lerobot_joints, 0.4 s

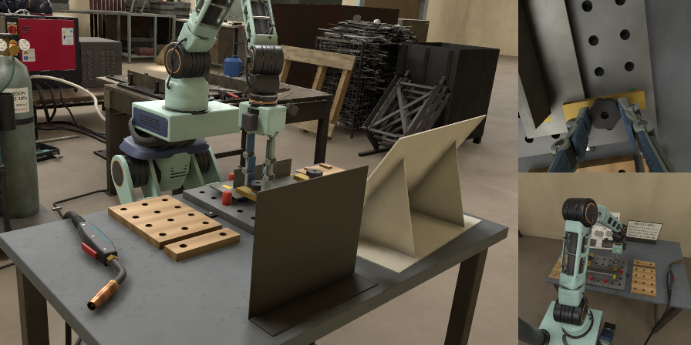R joints -2 33 -20 106 16 45 58, 495 -117 88, 0 1 -100, 100 9 0, 39. Torso joints 313. Base. Camera 1360 -931 488, -69 65 -31, 67 74 7
{"j1.pos": -1.6, "j2.pos": 32.6, "j3.pos": -20.3, "j4.pos": 105.6, "j5.pos": 15.9, "j6.pos": 44.6, "j7.pos": 57.9, "grip.pos": 29, "t1.pos": 313.2, "forward.pos": 0.0, "left.pos": 0.0, "turn_left.pos": 0.0}

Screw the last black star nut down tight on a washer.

{"j1.pos": -10.7, "j2.pos": 35.0, "j3.pos": -32.1, "j4.pos": 105.9, "j5.pos": 25.4, "j6.pos": 46.1, "j7.pos": 99.9, "grip.pos": 0, "t1.pos": 313.1, "forward.pos": 0.2, "left.pos": -0.3, "turn_left.pos": 0.0}
